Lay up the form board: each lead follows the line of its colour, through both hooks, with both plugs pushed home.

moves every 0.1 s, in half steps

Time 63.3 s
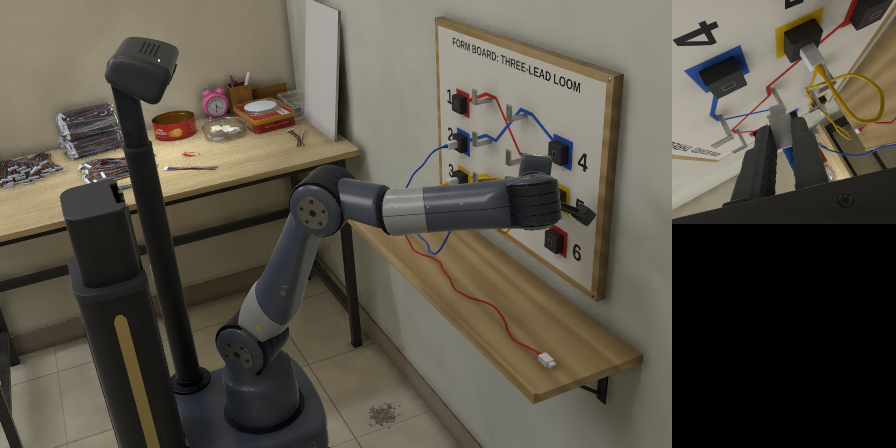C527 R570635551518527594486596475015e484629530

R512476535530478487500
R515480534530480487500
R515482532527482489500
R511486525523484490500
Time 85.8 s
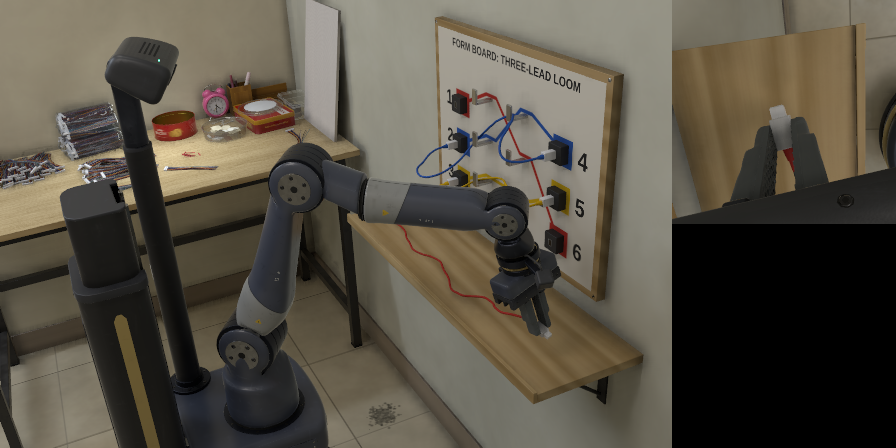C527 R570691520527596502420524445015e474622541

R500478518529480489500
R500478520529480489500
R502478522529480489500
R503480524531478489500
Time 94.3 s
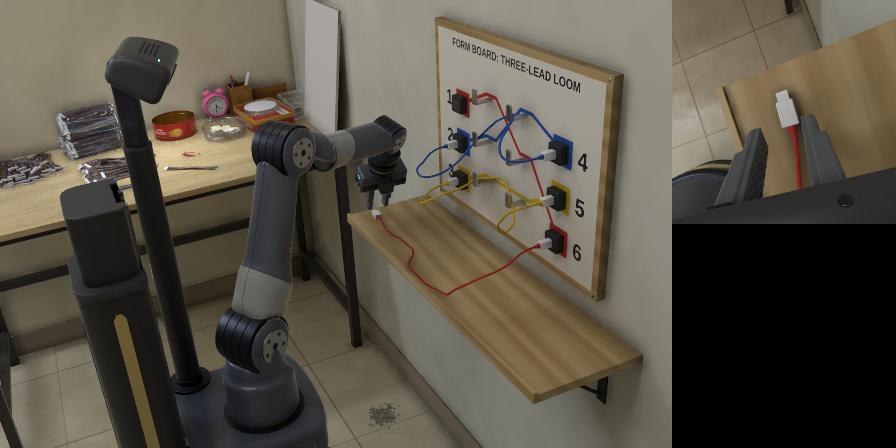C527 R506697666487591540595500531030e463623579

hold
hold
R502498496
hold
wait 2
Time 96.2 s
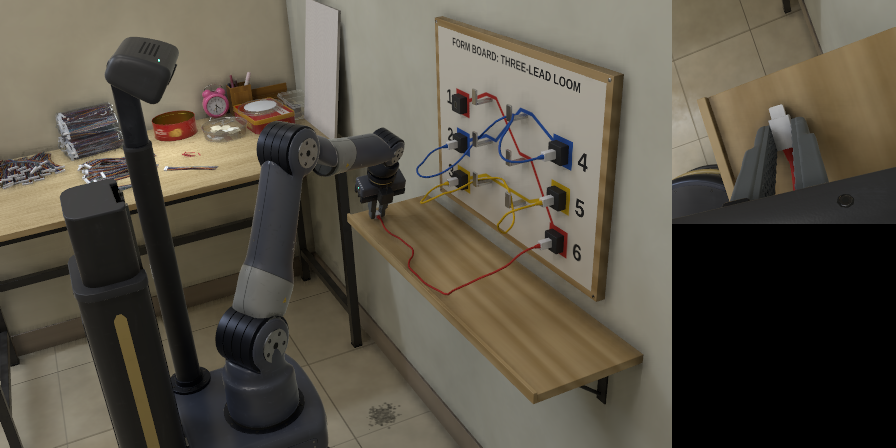C527 R506706670488591540595499532015e465625583

R497474494500500498500
R495448489498502496500
R497434486493508489500
R504432484488514481500
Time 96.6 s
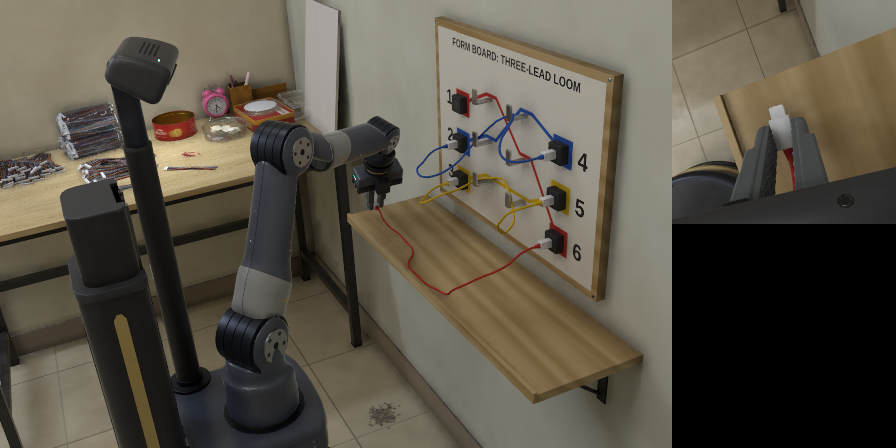C527 R505697668493592538595495530015e462623580

R508432485487516474500
R512436485487518472500
R514438483485520472500
R516442482485520472500
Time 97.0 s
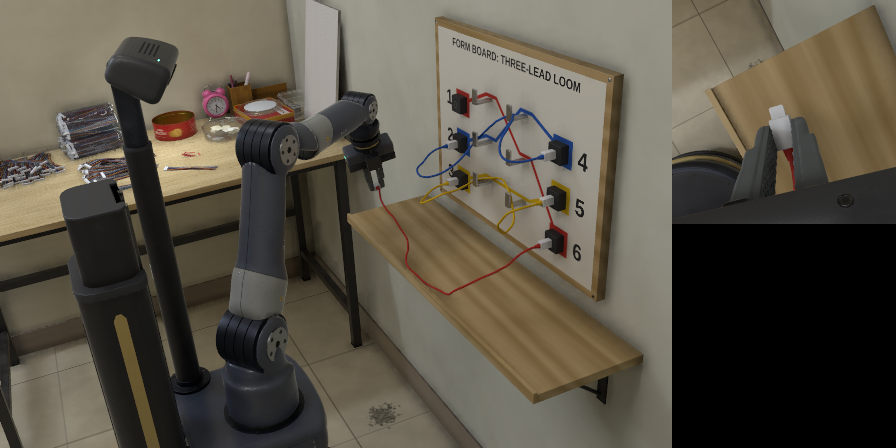C527 R507683665515595527596479518015e456621577

R520442482487520470500
R522444480487520470500
R522448480487520472500
R522448478487522472500
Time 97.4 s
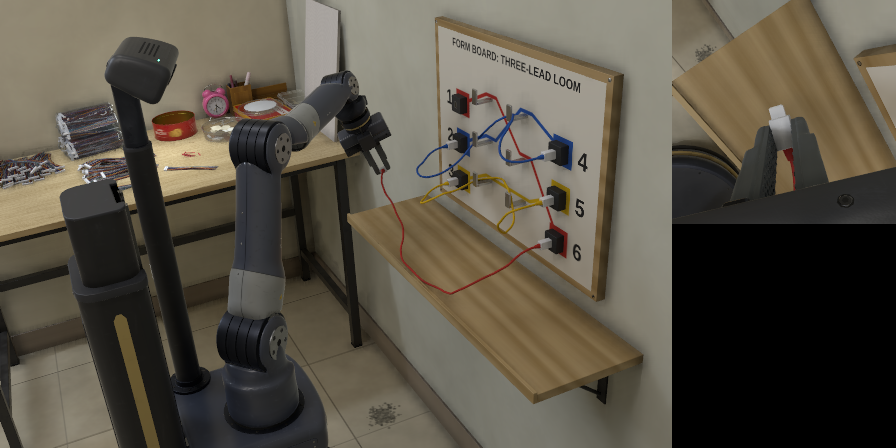C527 R512671661539591514592460506015e453620577

R522450478487522472500
R522450478487520470500
R524450478487520470500
R524450478487520470500
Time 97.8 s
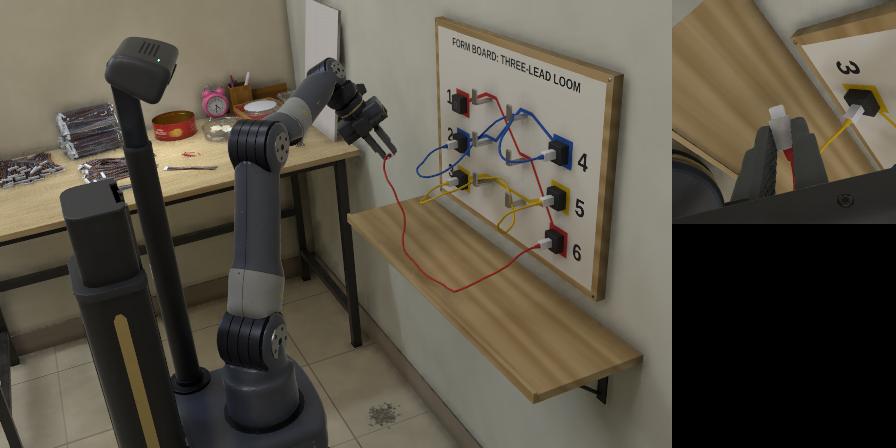C527 R517660656558582497581442497015e452621580

R525454476487520472500
R523454476489520473500
R523454476489522471500
R524456478487522470500
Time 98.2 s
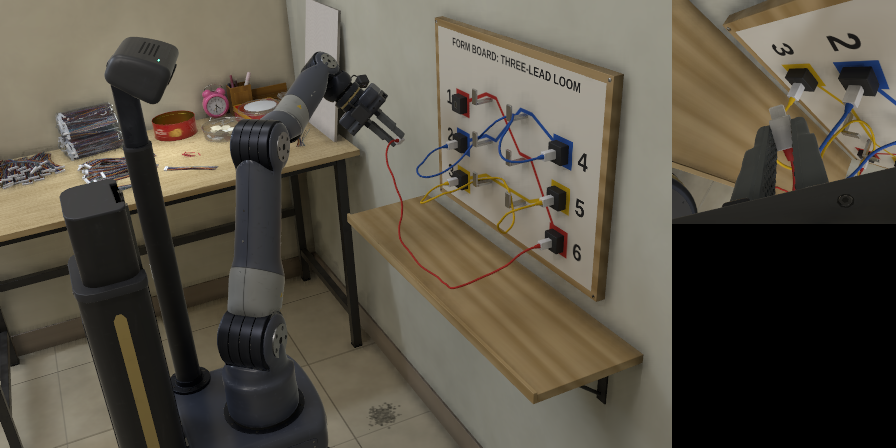C527 R522650652572567480567426491015e452623584

R524458478487520470500
R525458476489520471500
R525458476489522471500
R526462479487522470500
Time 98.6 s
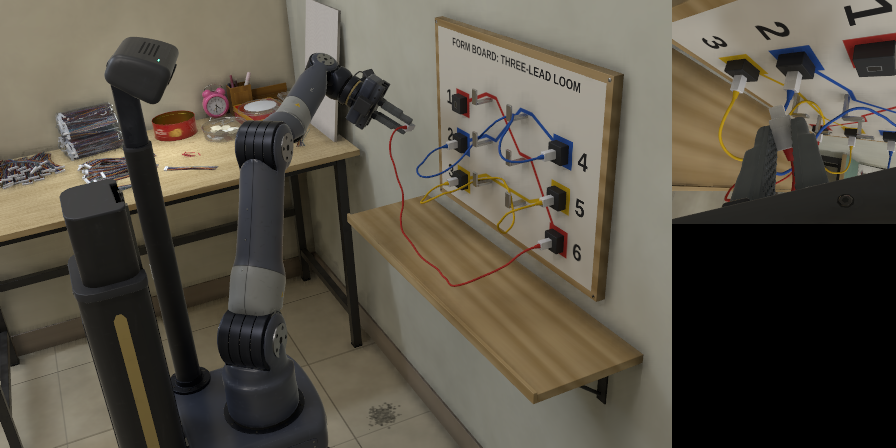C527 R527641647579548463548413489015e454626590

R526464481487522470500
R528466479489522473500
R528468481489520473500
R530472483487520470500
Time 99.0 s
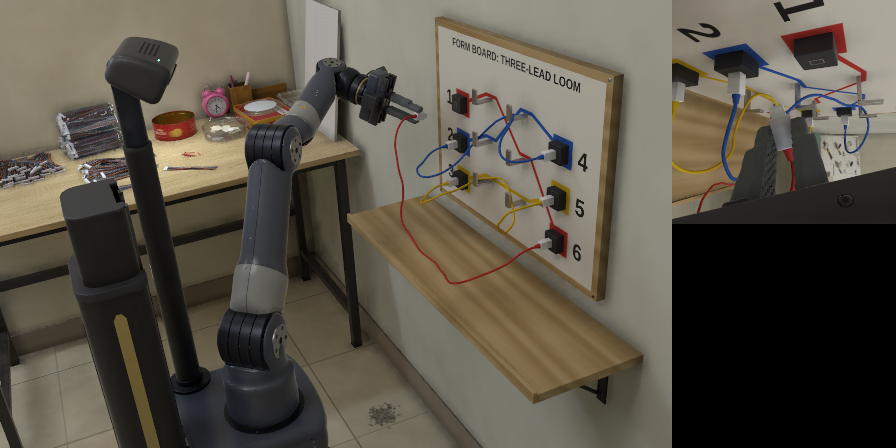C527 R533634643580528447527404491015e457630596

R532476483487522470500
R534478483489520471500
R530482485489518473500
R525486489490516477500
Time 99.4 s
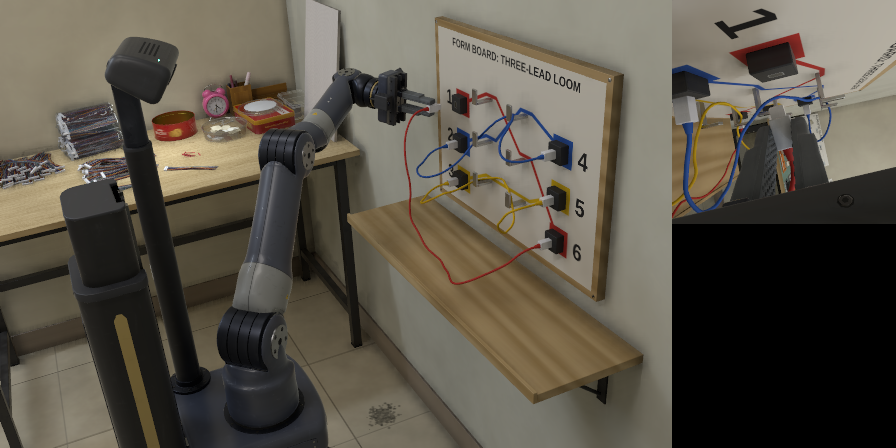C527 R540630640574506433505400498015e463636602

R515492493493510487500
hold
hold
R500498498
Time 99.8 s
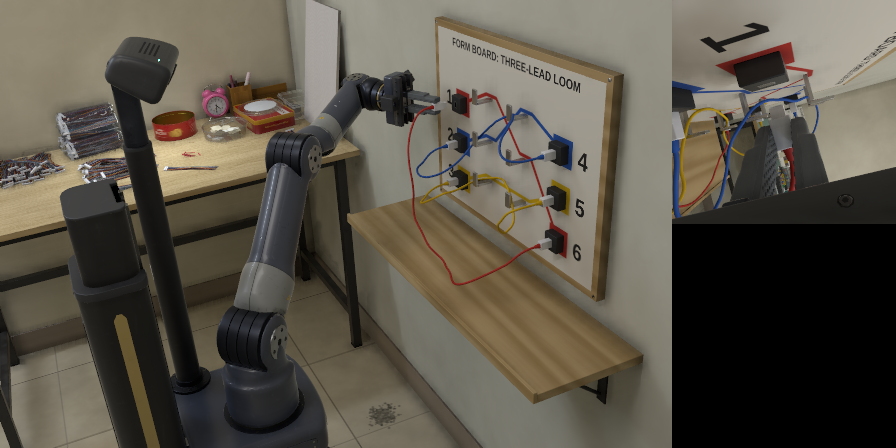C527 R542629639571499430500400501015e465638604

hold
hold
hold
hold
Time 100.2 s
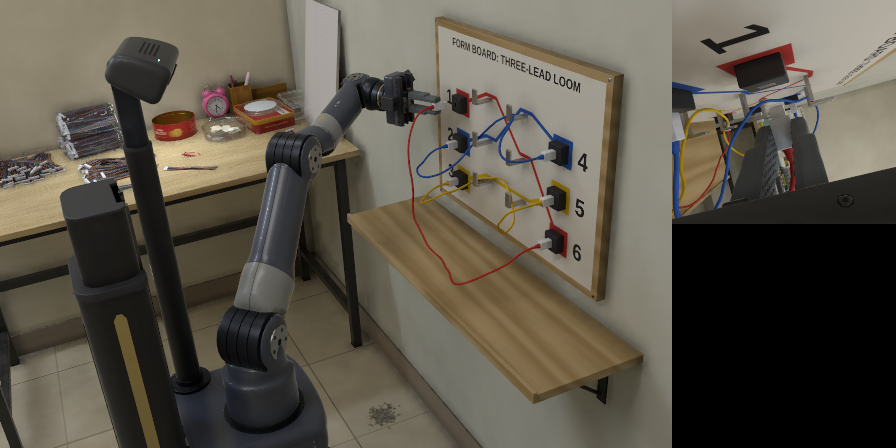C527 R542629639571499430500400501015e465638604

hold
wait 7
R509502495502504498500
R517506494502506498500
R519504496
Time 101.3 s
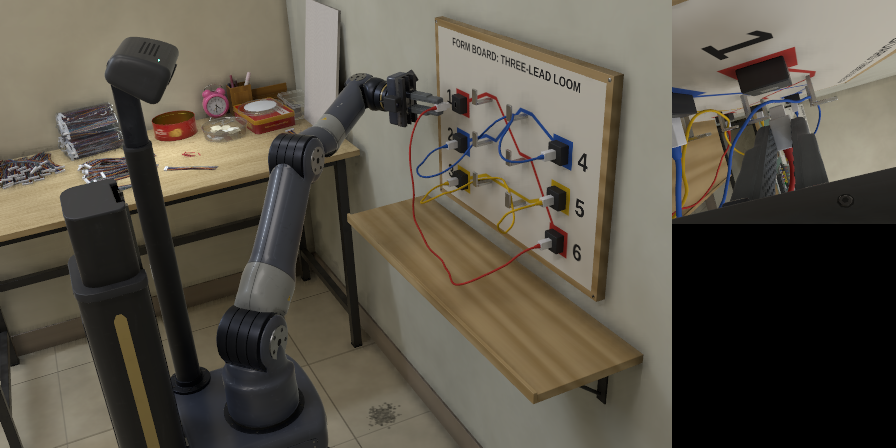C527 R544630639570500428499400500015e467640606

R516500500500502500500
R516498504
R516498504
R514498503
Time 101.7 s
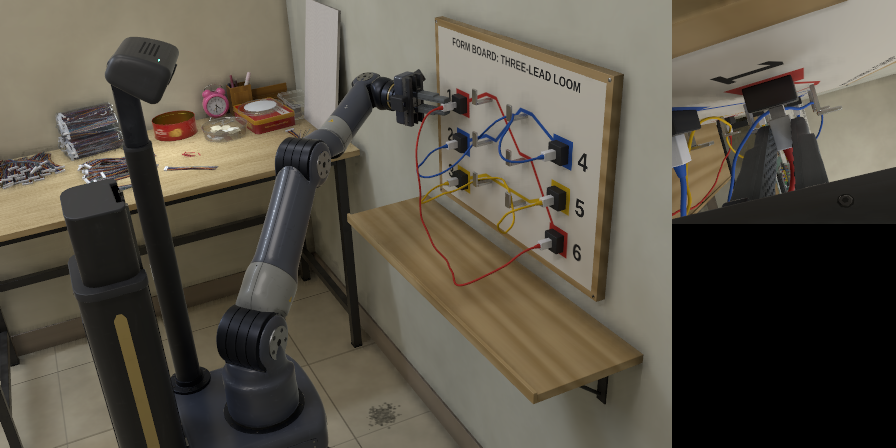C527 R547630640569500427499400500015e469643608

R516498504
R521498506
R523498506
hold
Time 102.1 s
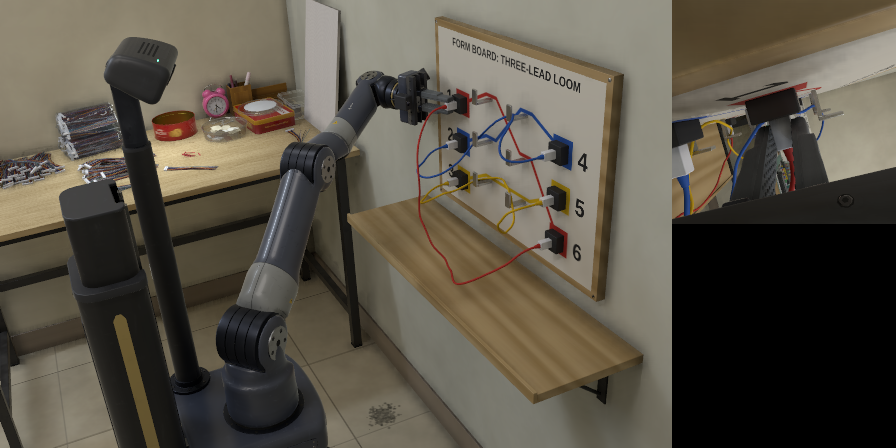C527 R549630641567500426500400499015e472647611

hold
R508498499
R500498496
R498498496
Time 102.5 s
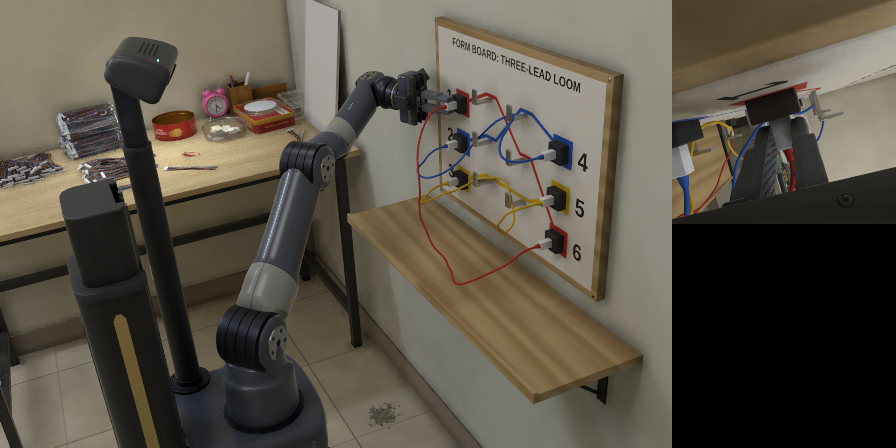C527 R549630641568500427499400500015e471645610

R498498496500498500515
hold
hold
hold
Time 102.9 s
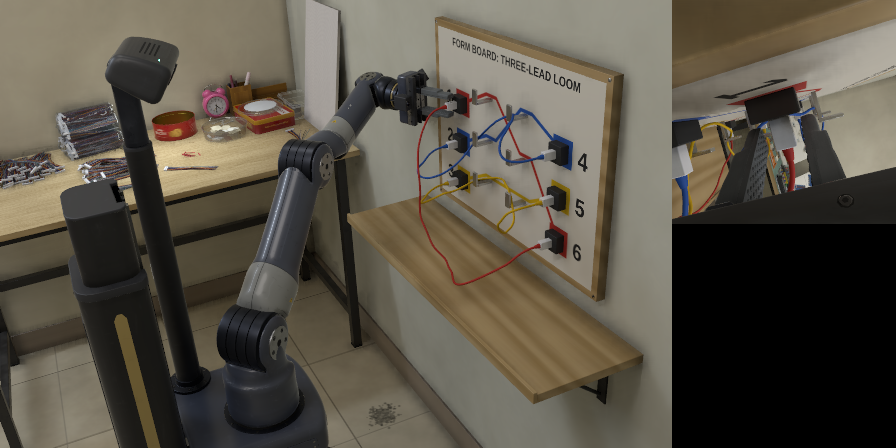C527 R549630641569500428499400500030e470644609

R496500500
R479500512
R461498524502498502496
R458500522507488511500
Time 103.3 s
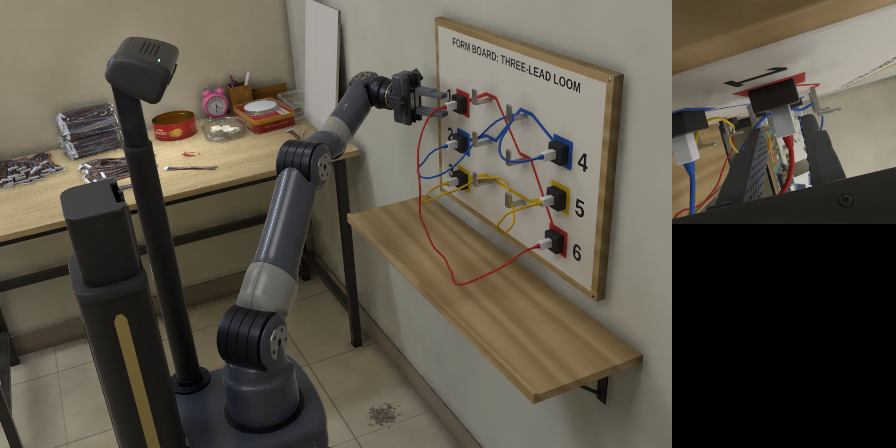C527 R545630644570500428500400499029e469645611

R465500508512480519500
R470500497514476524500
R475504493515474526500
R475506485515474526500
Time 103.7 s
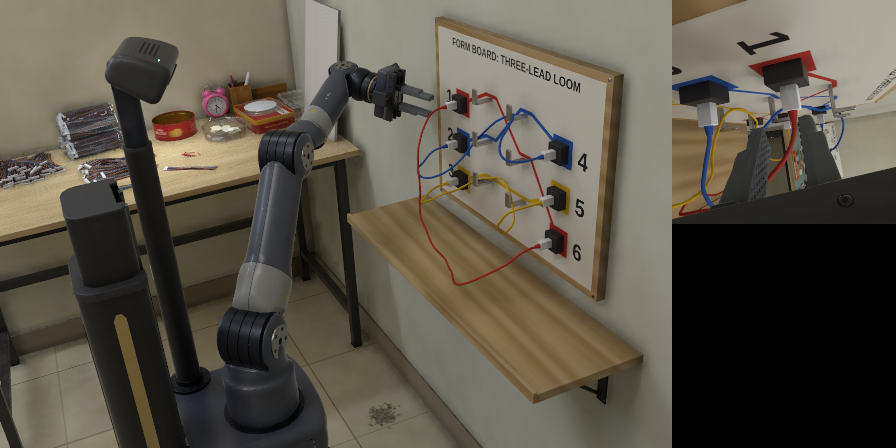C527 R538631645579519442517402491026e461634602

R476506479515476526500
R477510473517478526500
R477512469517476526500
R480514464515476528500
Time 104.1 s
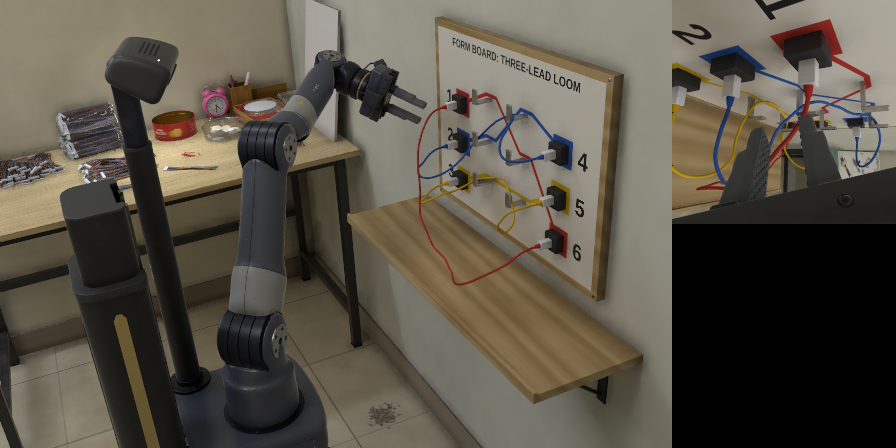C527 R533633640583540461537408485026e454624585

R480518460515478528500
R482522458517478526500
R482524456517476526500
R483526454517476526500
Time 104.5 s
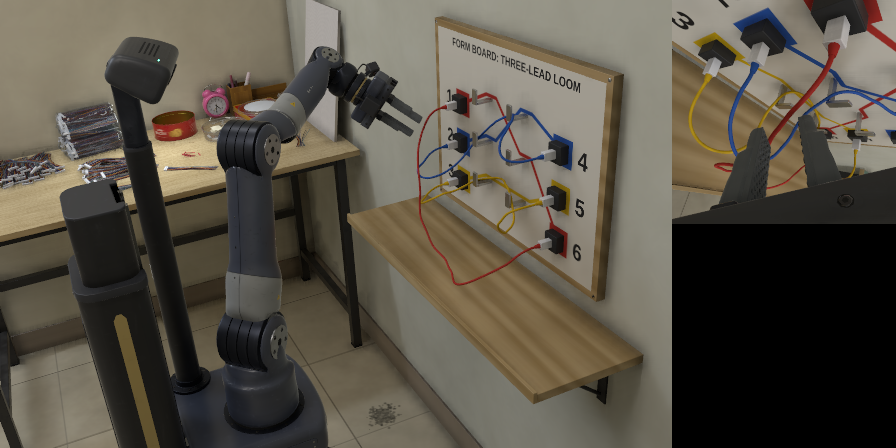C527 R529638631578559481557419483026e448617567

R483530454517476526500
R485534452517476526500
R487538452515476526500
R489544453518476524500
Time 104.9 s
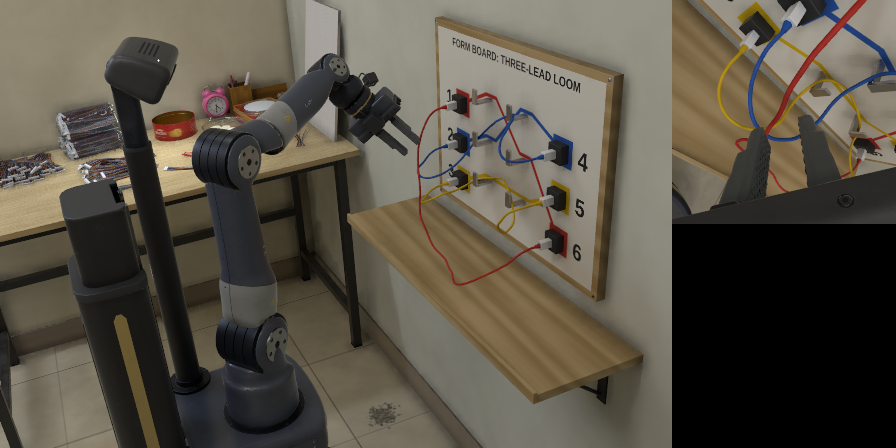C527 R526646621567574503573434486026e441615550

R489548453518474524500
R491552453520474524500
R495556455520476522500
R498562460520478520500
